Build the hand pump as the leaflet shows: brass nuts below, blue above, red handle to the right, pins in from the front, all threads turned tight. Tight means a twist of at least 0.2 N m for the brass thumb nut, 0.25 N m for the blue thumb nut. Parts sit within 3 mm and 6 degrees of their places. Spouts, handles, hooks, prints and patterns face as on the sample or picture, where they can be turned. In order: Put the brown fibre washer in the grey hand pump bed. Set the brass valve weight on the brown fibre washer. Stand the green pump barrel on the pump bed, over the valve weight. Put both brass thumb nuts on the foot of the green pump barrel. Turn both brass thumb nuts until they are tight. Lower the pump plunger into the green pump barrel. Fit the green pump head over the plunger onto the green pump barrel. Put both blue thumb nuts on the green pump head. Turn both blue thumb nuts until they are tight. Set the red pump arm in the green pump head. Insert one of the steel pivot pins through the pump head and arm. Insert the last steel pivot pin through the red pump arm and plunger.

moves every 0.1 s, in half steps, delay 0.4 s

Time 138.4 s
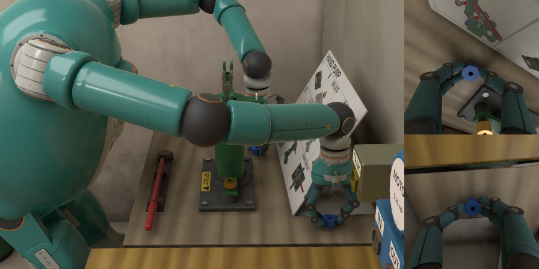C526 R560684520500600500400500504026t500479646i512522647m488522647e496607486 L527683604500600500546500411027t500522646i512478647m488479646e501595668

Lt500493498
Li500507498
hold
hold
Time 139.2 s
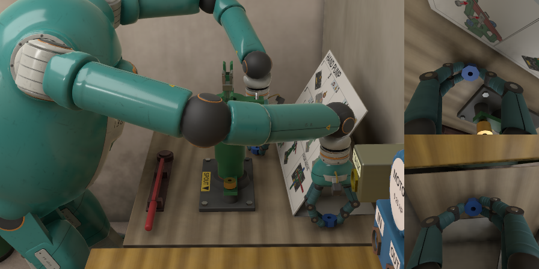C526 R560684520500600500400500504023t500481645i512521646m488521646e496607486 L527683604500600500546500411025t500521645i512479647m488479646e501595668

R455438498500520500500 L498434481500508500500
R439428498500526500500 L496420473500512500500
R429424495500530500500e468450438 L496412467500516500500e505450483
R425424496501534502500e466450442 L497410464501516502500
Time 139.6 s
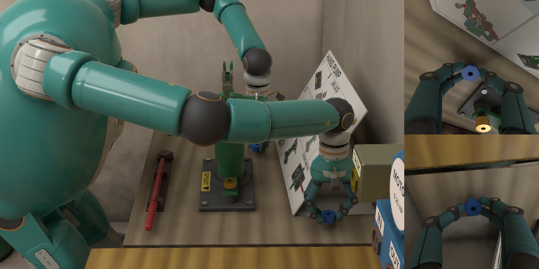C526 R559680520500600500400500506023t500481645i512521646m488521646e495605484 L527680604500600500546500411025t500521645i512479647m488479646e501593669

R422424496501534502500e464454449 L497406464501516502500
R422424496501534502500e464456455 L497408464498518501500
R423420498501534502500 L498404463498518501500
R422424499503534503500 L495410465501516502500
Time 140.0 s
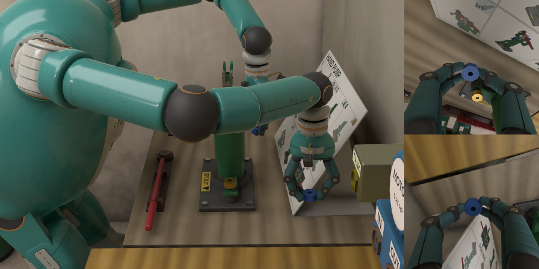C526 R547665519501600500403501524023t500481645i512521646m488521646e490596471 L526663599501600500537500407025t500521645i512479647m488479646e501584667

R423422498501534502500 L497406464500516500500
R422422496500534503500 L497408464500518500500
R422422496500534503500 L497410461500518500500
R423422498501534502500 L495414458500516500500
